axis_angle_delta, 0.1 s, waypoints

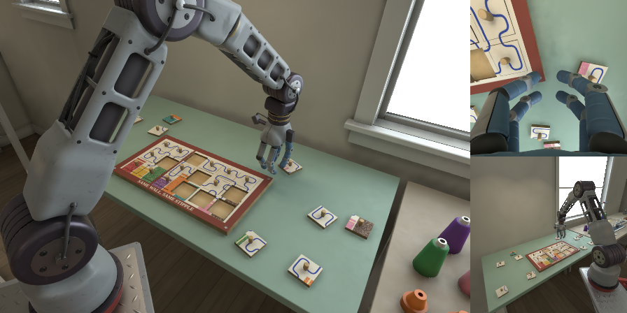R 477 -545 61, 0 0 -100, 40 -92 0, 24, tips 18 -20 147, 18 20 147, -18 19 147, -18 -20 147. Base. Camera -123 -160 604, 74 -32 -59, -39 -92 1

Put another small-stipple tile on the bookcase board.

position: 0.9 -6.6 -0.2; rotation: 0.01 0.00 -1.00 10.2; gripper: 2.4; thumb: 0.0 0.0 -0.1; index: 0.0 0.0 0.0; middle: 0.0 0.0 0.0; ring: 0.0 0.0 0.0
base: 0.0 0.0 0.0
